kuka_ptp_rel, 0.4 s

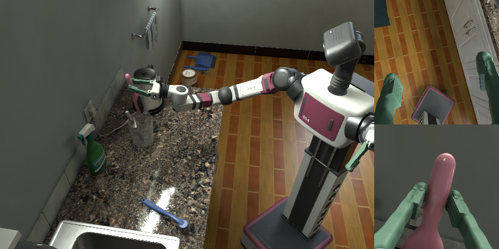R joints 30 48 62 -51 -29 -95, 602 -603 361, 74 -65 18, -66 -74 6, 27. L joints 40 135 124 -60 80 84, 296 295 450, 53 20 -83, 67 -70 26, 100. Torso joints 866. Camera 1074 493 1243, -41 -59 -69, -82 58 -1

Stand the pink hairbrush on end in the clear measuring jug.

R: PTP_REL {A1 -2.65, A2 0.24, A3 -2.54, A4 -9.36, A5 3.12, A6 11.83}
R: GRIP(0.0)
L: PTP_REL {A1 0.11, A2 0.16, A3 0.07, A4 0.15, A5 -0.03, A6 0.02}
